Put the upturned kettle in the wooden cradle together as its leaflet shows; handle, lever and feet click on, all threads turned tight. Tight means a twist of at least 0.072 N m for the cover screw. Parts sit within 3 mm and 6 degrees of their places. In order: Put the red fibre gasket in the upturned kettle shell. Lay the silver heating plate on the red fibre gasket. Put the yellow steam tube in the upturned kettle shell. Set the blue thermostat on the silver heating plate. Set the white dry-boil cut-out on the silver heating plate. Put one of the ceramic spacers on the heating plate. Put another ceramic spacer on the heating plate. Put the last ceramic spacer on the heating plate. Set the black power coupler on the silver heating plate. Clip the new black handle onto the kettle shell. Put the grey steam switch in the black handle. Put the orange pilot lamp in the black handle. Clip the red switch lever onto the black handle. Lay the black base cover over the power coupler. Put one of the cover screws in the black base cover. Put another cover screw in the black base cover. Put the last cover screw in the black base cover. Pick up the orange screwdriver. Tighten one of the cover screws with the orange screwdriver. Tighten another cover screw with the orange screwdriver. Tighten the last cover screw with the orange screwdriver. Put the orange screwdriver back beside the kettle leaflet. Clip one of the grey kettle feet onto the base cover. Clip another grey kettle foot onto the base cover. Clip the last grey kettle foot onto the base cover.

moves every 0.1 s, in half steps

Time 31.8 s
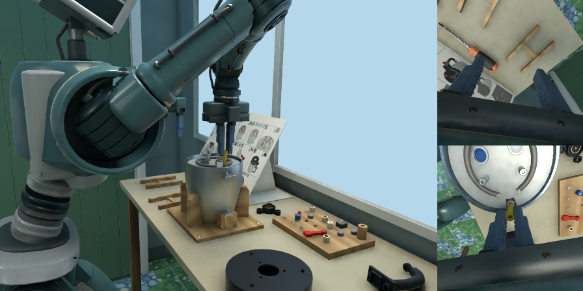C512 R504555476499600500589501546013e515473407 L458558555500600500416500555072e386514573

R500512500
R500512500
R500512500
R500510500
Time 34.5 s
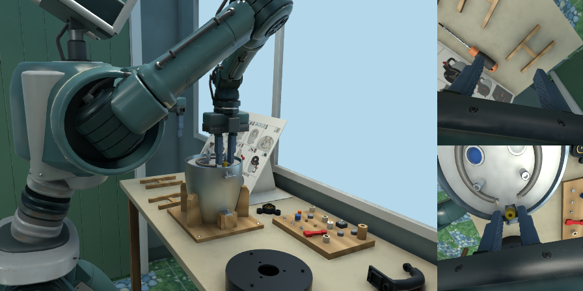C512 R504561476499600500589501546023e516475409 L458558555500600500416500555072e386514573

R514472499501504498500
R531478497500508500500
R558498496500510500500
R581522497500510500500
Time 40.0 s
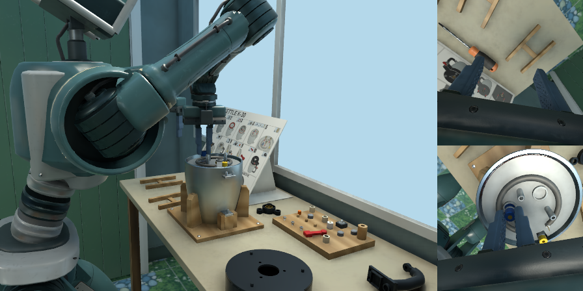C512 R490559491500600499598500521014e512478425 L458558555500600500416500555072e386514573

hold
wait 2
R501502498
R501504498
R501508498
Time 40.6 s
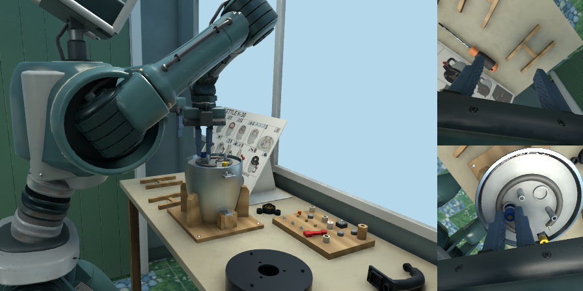C512 R490560491500600500598500521014e513478425 L458558555500600500416500555072e386514573

R500510500
R500510500
R500510500
R500510500
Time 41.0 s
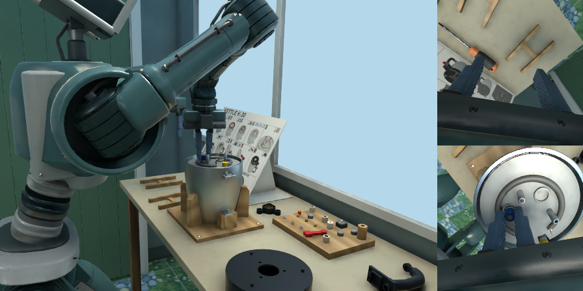C512 R490562491500600500598500521014e513479425 L458558555500600500416500555072e386514573

R500510500
R500508500
hold
R500506500500500500500
R500500500
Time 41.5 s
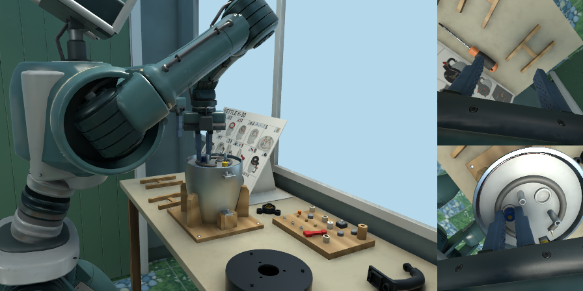C512 R489563491500600500598500521014e513479425 L458558555500600500416500555072e386514573

hold
hold
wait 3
R500500500500500500510
R500500500500500500508
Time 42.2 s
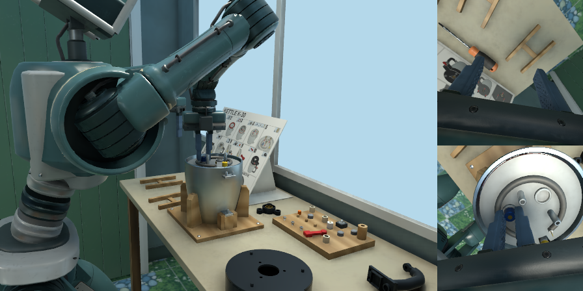C512 R489563491500600500598500521019e513479425 L458558555500600500416500555072e386514573

hold
hold
R500492500
R500478500
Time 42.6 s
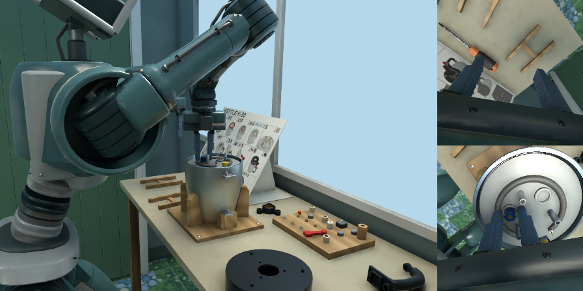C512 R489562491500600500598500521022e513479425 L458558555500600500416500555072e386514573

R503464500500498500500
R504456498502492501500
R521460494502480501500
R547478487500466500500
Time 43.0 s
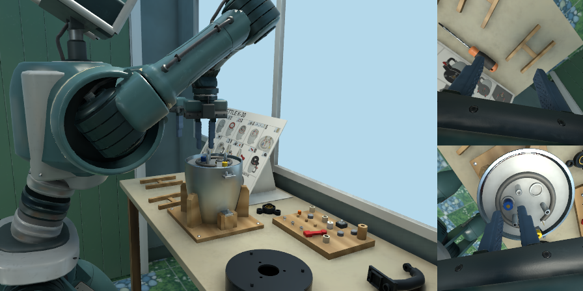C512 R491554491500600500596500528022e514477421 L458558555500600500416500555072e386514573

R575498482500458500500
R596514476500458500500
R607524472498460499500e536536457
R610532472500464497500e531536460
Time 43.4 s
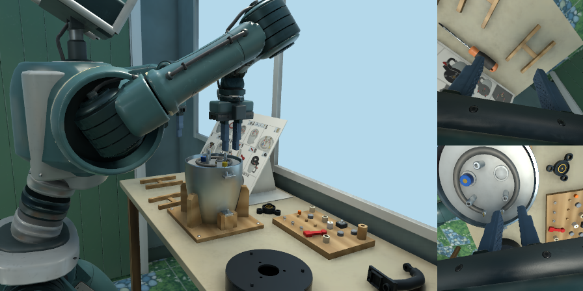C512 R511556486499600500583500556022e521484413 L458558555500600500416500555072e386514573

R607538472501466498500e528540466
R606544474500468500500
R603548474500468500500
R601552476501468498500
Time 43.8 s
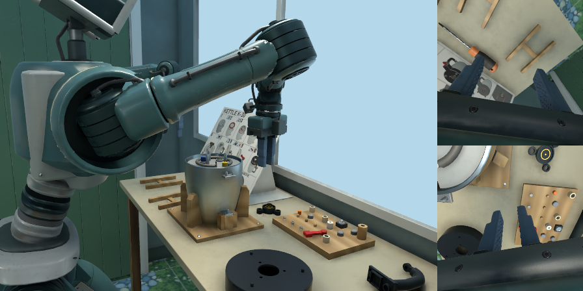C512 R534565480499600500567500574022e527494406 L458558555500600500416500555072e386514573

R601554476501468498500
R597558477501468498500
R595562478500468497500
R592566478500466497500
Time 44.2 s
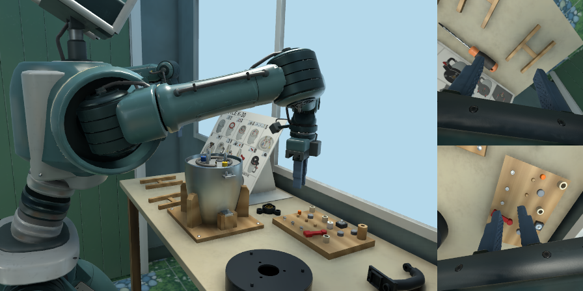C512 R555578474500600500548500588022e531505405 L458558555500600500416500555072e386514573

R588566480501464498500
R579568483501462498500
R560558488501464498500
R534540494501470498500
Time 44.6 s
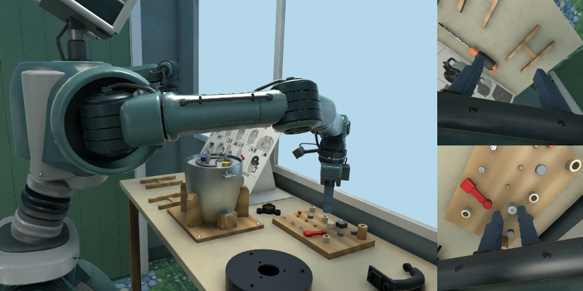C512 R571592470499600500523500597022e532517408 L458558555500600500416500555072e386514573

R514522499501480498500
hold
hold
hold
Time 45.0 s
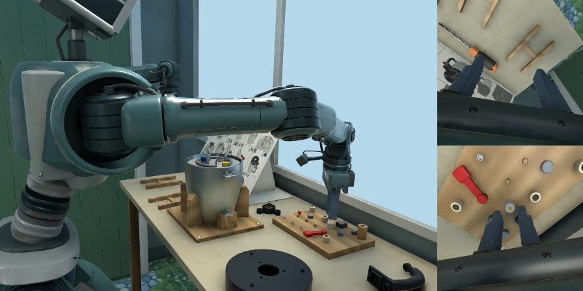C512 R573595470500600501514499599022e532520409 L458558555500600500416500555072e386514573

hold
R499508502498498499500
R497516500
R497524500
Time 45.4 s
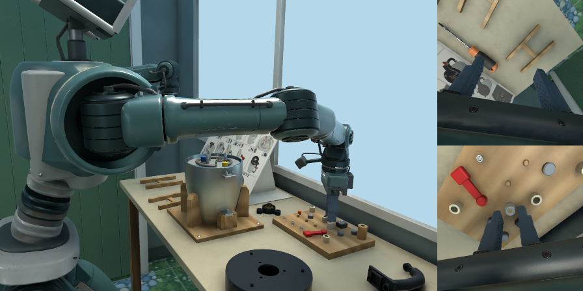C512 R573597470500600500513500599022e532520410 L458558555500600500416500555072e386514573

R500524500
R500520500
R500514500
hold
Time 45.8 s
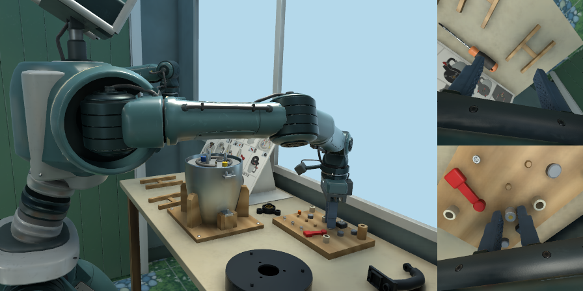C512 R573601470500600500513500599022e532523410 L458558555500600500416500555072e386514573

hold
hold
R500500500500500500488
hold
R500500500
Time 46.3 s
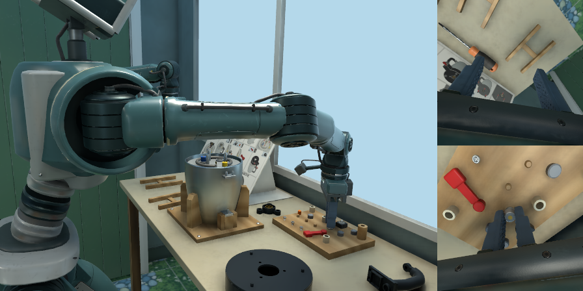C512 R573601470500600500513500599015e532523410 L458558555500600500416500555072e386514573

hold
R500492500e500488503 Le500500500
R500478500
R491460505500502500500
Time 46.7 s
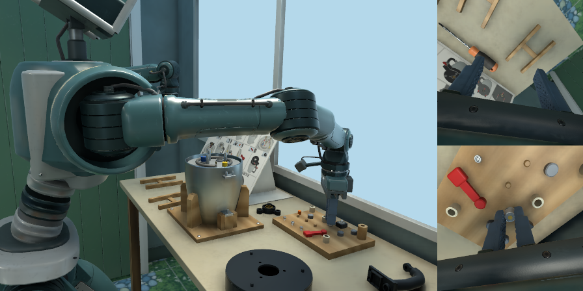C512 R573598470501600500513500599014e532521410 L458558555500600500416500555072e386514573

R477444509500504500500
R453434518500506500500
R430432530499506502500
R415434539499506502500
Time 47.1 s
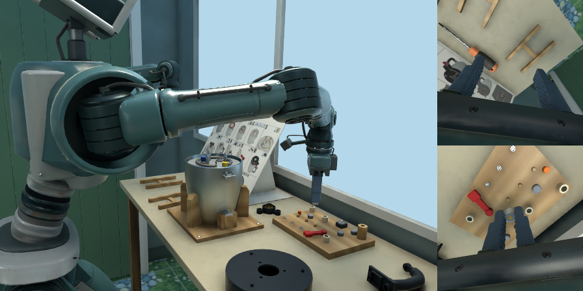C512 R561584475501600500518500598014e532512408 L458558555500600500416500555072e386514573

R410436542
R407438542499504502500
R407440542499506502500
R407442542e481454526
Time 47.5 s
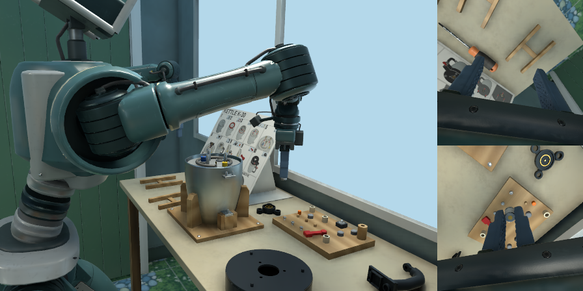C512 R541571484501600500521500598014e529502411 L458558555500600500416500554072e386514573

R406442541502504501500
R404442540502506501500
R402444535499506502500
R401452531499504502500
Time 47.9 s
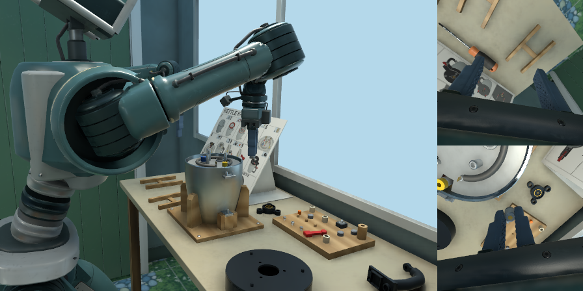C512 R520558493500600500525500597014e524493417 L458558555500600500416500555072e386514573

R399460527500506500500
R410478521500506500500
R426502514500506500500e481482526
R450522507e489494519
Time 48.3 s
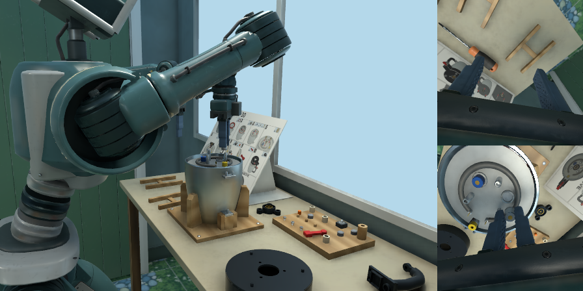C512 R502555497501600500529500596014e519487424 L458558555500600500416500555072e386514573

R476530503500504503500e497504513
R493524502e500508506
R498512499500500500500e502504501
hold
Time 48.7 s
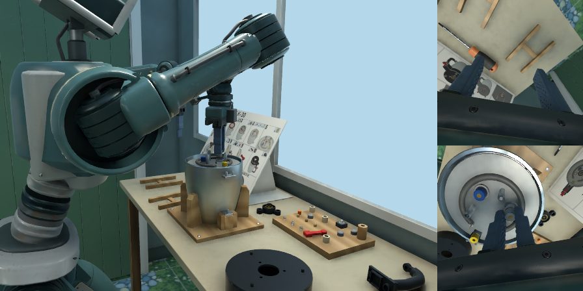C512 R500559497500600500530500595014e519488425 L458558555500600500416500555072e386514573

hold
hold
R502502501
R503506503
R503508503500502500500
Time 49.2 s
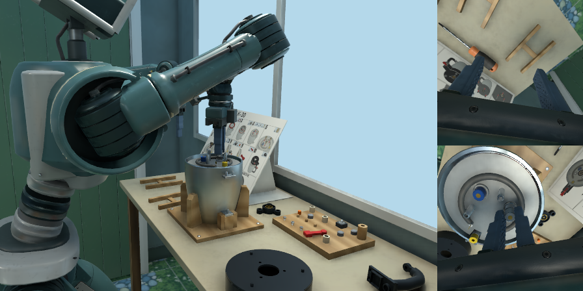C512 R501560497500600500530500595014e519488426 L458558555500600500416500555072e386514573

R502510501
R500510500
R500510500
R501510498
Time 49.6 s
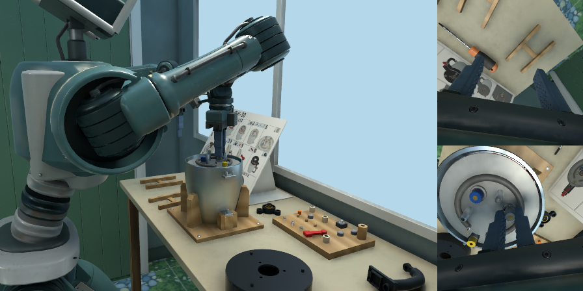C512 R501562497500600500531500595014e519489426 L458558555500600500416500555072e386514573

R500510500
R500508500
hold
hold
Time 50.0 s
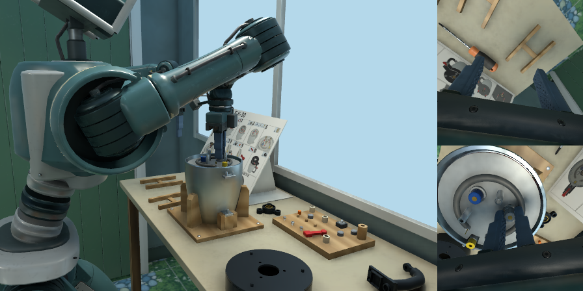C512 R501563497500600500531500595014e520490426 L458558555500600500416500555072e386514573

R500500500
hold
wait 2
R502500501500500500510
R502500501500500500508
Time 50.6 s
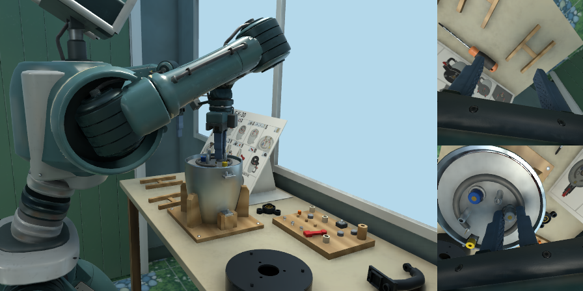C512 R501563497500600500531500595023e520490426 L458558555500600500416500554072e386514573

R500500500
hold
R500496500
R500484500
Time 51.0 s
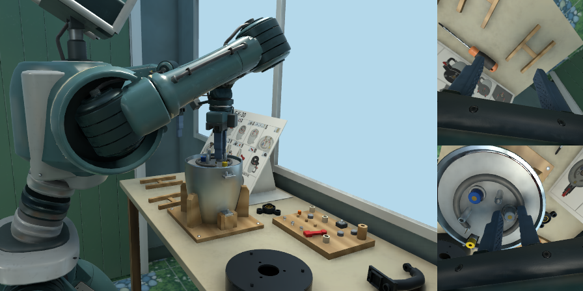C512 R501562497500600500531500595022e520490426 L458558555500600500416500555072e386514573

R500468500
R504454495
R515456489
R537478474
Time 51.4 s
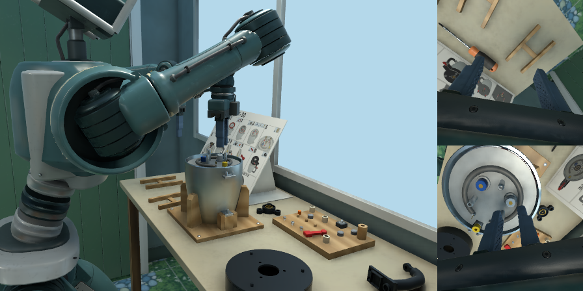C512 R503554495500600500531500595022e519486423 L458558555500600500416500555072e386514573

R560506456
R579530443
R588540436e530524434
R591546435e525526432
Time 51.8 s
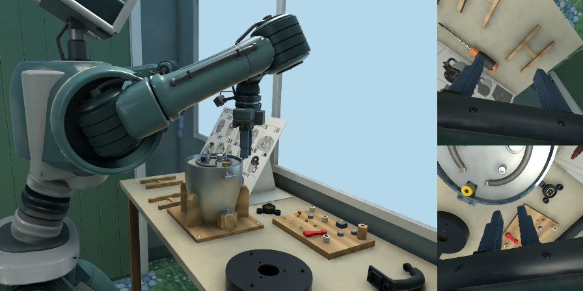C512 R520560483500600500531500595022e525490411 L458558555500600500416500555072e386514573

R590550437e521530437
R588554438e520536441
R588556438e517536446
R586560439e514538452
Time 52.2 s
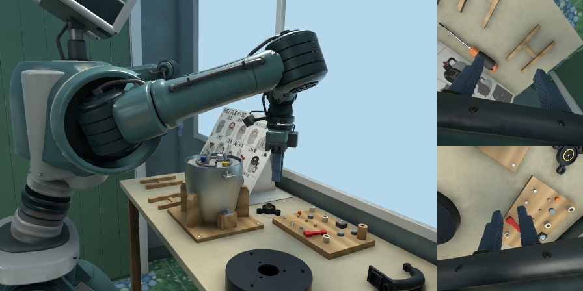C512 R540572469500600500531500595022e529498398 L458558555500600500416500555072e386514573

R586562439e510538457
R584562440e508538462
R582564443e507540470
R576564447e506542477
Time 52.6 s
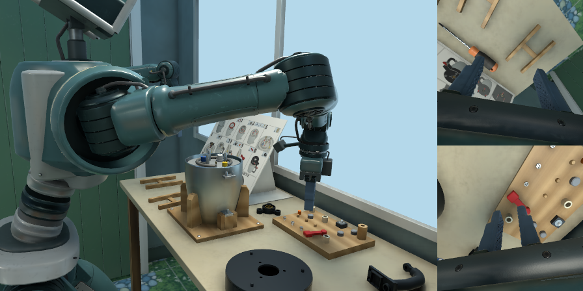C512 R557586456500600499531501595022e532506390 L458558555500600500416500555072e386514573

R563560456e504536485
R540546471e504526495
R519528487
R508512496
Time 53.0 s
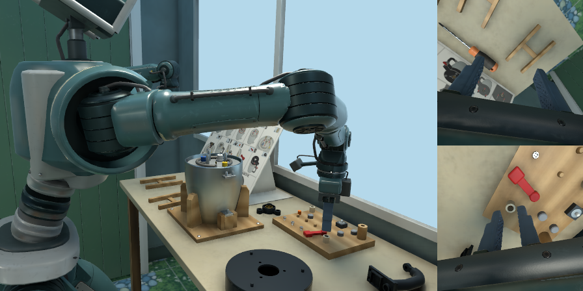C512 R565595451500600499531501595022e532512388 L458558555500600500416500555072e386514573

R503504500
hold
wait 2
R499508502
R499516502500498500500
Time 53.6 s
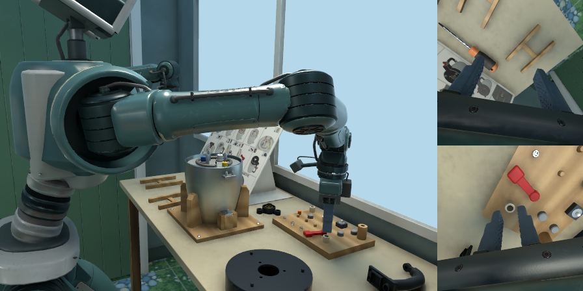C512 R565595451500600499531501595022e533513389 L458558555500600500416500555072e386514573

R500524500
R500524500
R500520500
R500514500
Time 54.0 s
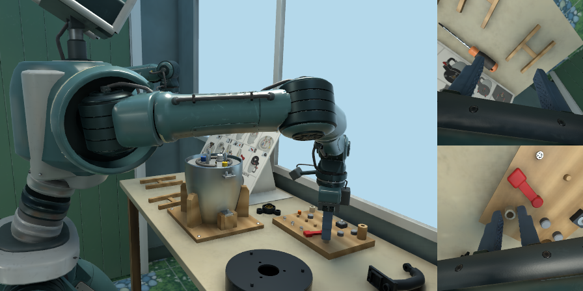C512 R565600451500600499530501595022e533516390 L458558555500600500416500555072e386514573

hold
hold
hold
R500500500500500500488
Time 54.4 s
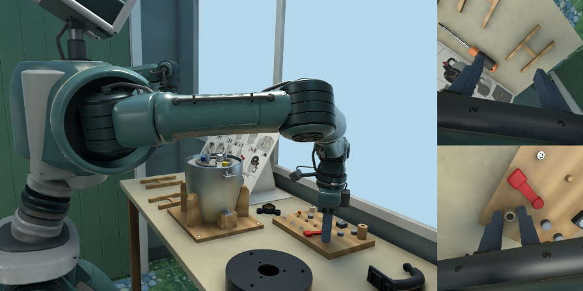C512 R565601451500600499530501595022e533516390 L458558555500600500416500555072e386514573

hold
hold
hold
R500492500
R500478500
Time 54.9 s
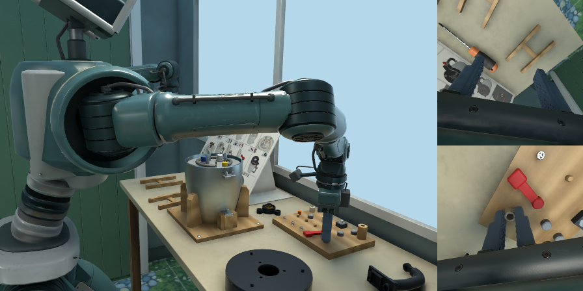C512 R565601451500600499530501595015e533516390 L458558555500600500416500555072e386514573

R491458505500494500500
R476440516500482500500
R456428528500476500500
R437422541500474500500e492452509
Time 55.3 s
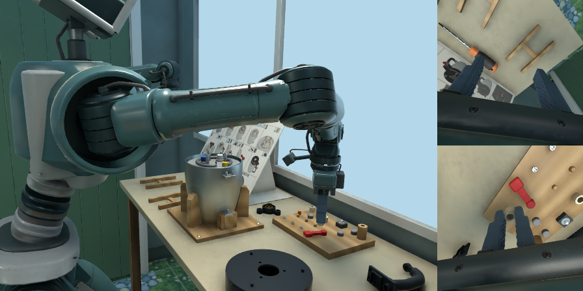C512 R560589454501600499520500598015e532510388 L458558555500600500416500555072e386514573

R425424549499474502500
R419428552499476502500
R418432551502480501500
R417434553502480501500
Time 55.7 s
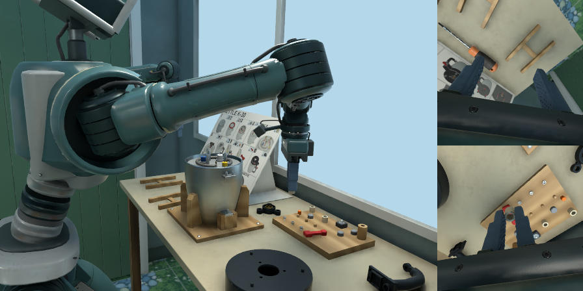C512 R543573465501600500502500600015e530500393 L458558555500600500416500555072e386514573

R414438556499480502500
R411442556499480502500e485460552
R410446558500480500500
R409450559500478500500
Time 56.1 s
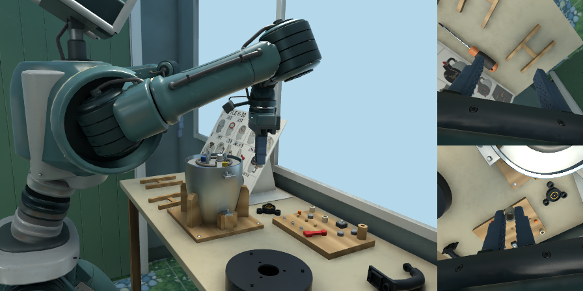C512 R524560478500600499487501599015e527492403 L458558555500600500416500555072e386514573

R406456559502478501500
R405462561502478501500
R406470559500474500500e469478571
R412484554500474500500e468484570
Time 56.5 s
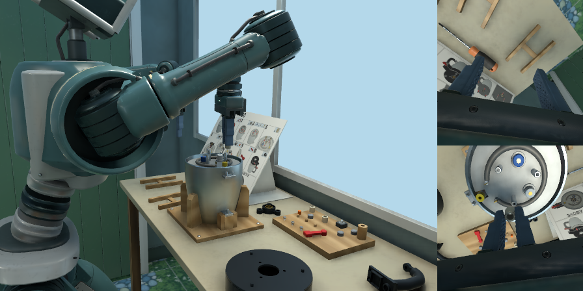C512 R503551491500600500469501595015e522487418 L458558555500600500416500555072e386514573

R431498544502474501500e476496553
R458512528502478501500
R478516513502484501500
hold
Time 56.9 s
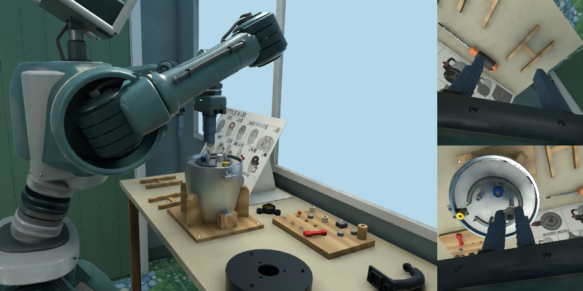C512 R493552497500600500454500589015e518487427 L458558555500600500416500555072e386514573

R500502500
hold
hold
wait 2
R502504501
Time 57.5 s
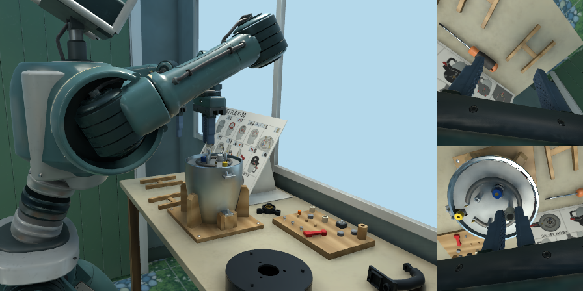C512 R493553497500600500454500589015e518488427 L458558555500600500416500555072e386514573

R503508503
R503510503
R502510501
R500510500
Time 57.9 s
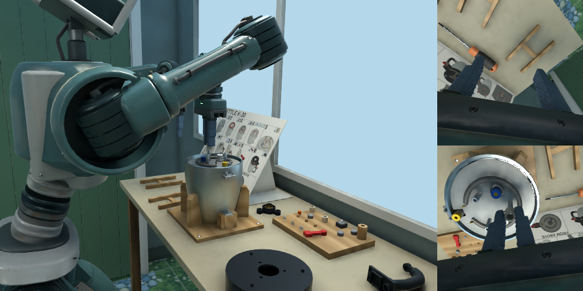C512 R493555498500600500454500589015e519489427 L458558555500600500416500555072e386514573

R500512500
R500512500
R500512500
R500510500
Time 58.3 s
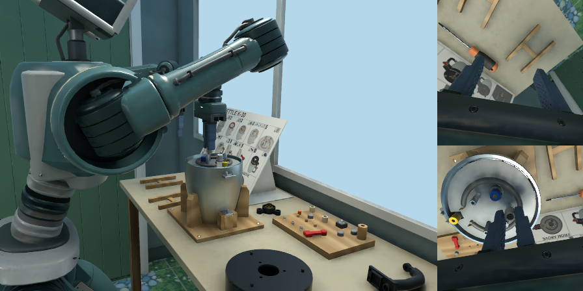C512 R493557498500600500454500589015e519490427 L458558555500600500416500555072e386514573

R500512500
R500512500
R500512500
R500510500
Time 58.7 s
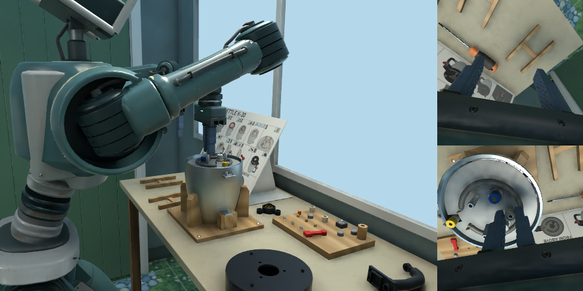C512 R493560498500600500454500589015e519491428 L458558555500600500416500555072e386514573

R500510500
R500512500
R500512500
R500510500
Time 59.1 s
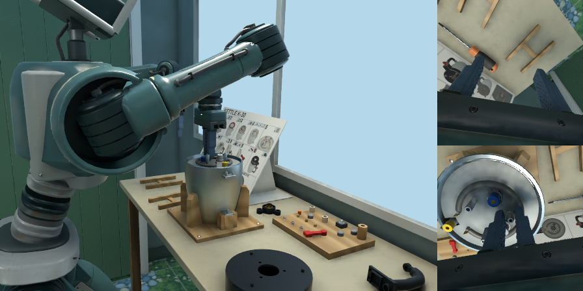C512 R493562498500600500454500589015e520492428 L458558555500600500416500555072e386514573

R500510500
hold
R500506500
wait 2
R500500500
hold
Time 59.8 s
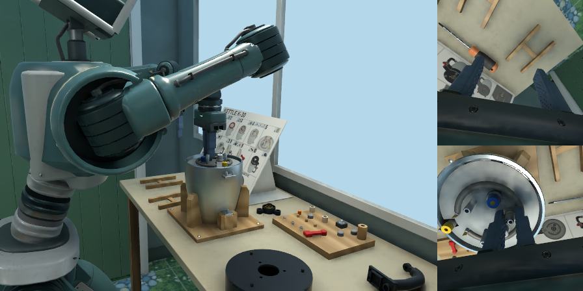C512 R493563498500600500454500589015e520492428 L458559555500600500416500555072e386514573

hold
hold
R500500500500500500510
R500500500500500500507
hold
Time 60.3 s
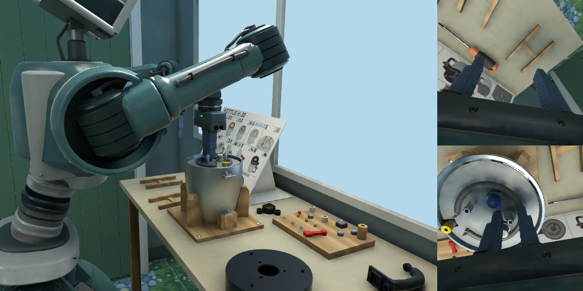C512 R493563498500600500454500589022e520492428 L458558555500600500416500555072e386514573

hold
R500496500
R500482500
R503468500498502499500
R508454499497504500500
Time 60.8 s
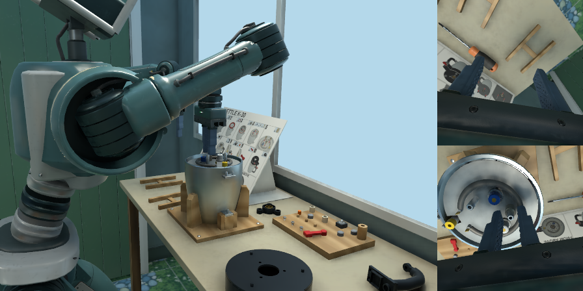C512 R493559498500600500454500589022e519491428 L458558555500600500416500555072e386514573

R524456494499506502500
R553478487500508500500
R579502483500508500500
R600522480500508500500
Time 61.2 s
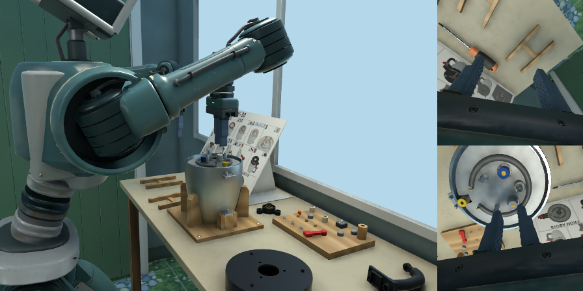C512 R504554495500600499459500591022e521491423 L458558555500600500416500555072e386514573

R613534477500508500500e525526464
R617542476500508500500
R611546476500508500500
R609552476501508498500
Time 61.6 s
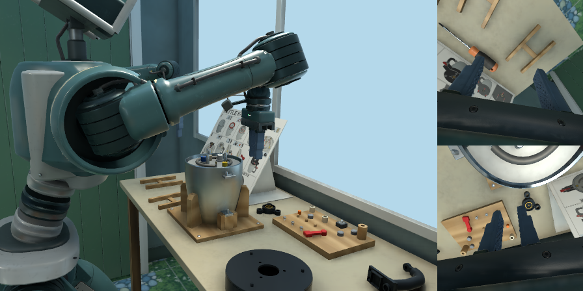C512 R528563490499600499465500594022e527498416 L458558555500600500416500555072e386514573

R607556478501508498500
R606560479498508499500
R603562480498508499500
R602566478501508498500
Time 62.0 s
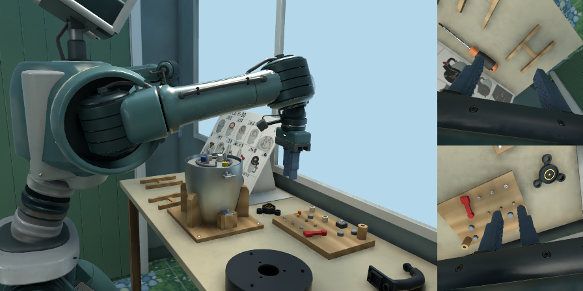C512 R551576485499600499470501596022e530508415 L458558555500600500416500555072e386514573

R596570479501508498500
R588572482500508497500
R573566488500508497500
R548550493501508498500
